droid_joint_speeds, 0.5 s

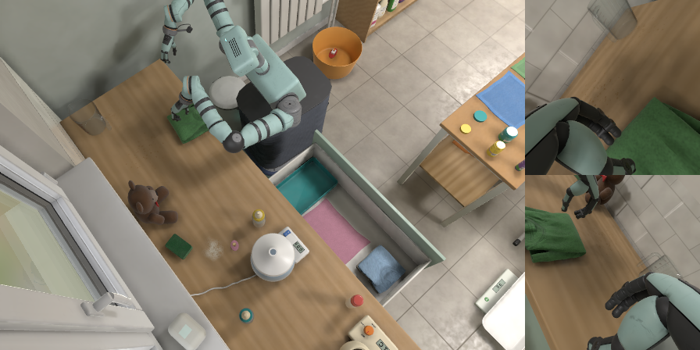R joints 86 128 -35 127 146 -77 34, 416 -313 409, 0 0 -100, 92 40 0, 36, tips 13 15 104, 17 64 105, 3 64 106. L joints 121 34 -61 97 119 -126 125, 522 -53 354, -10 1 -99, -99 9 10, 28, tips 13 -19 104, 18 -60 105, 3 -60 105. Torso joints 96. Base. Camera 732 912 1883, -20 -32 -93, -82 57 -1

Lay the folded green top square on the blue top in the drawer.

[0.00, 0.00, -0.01, 0.01, -0.01, 0.01, 0.00, 0.55, 0.000, 0.000, 0.000, 0.000, 0.000, 0.000, 0.000, 0.000, 0.000, -0.15, -0.15, 0.06, -0.34, -0.13, 0.00, -0.20, 0.43, 0.000, 0.013, 0.000, 0.000, -0.012, 0.000, 0.000, -0.014, 0.000, 0.002, 0.000, 0.000, 0.000]
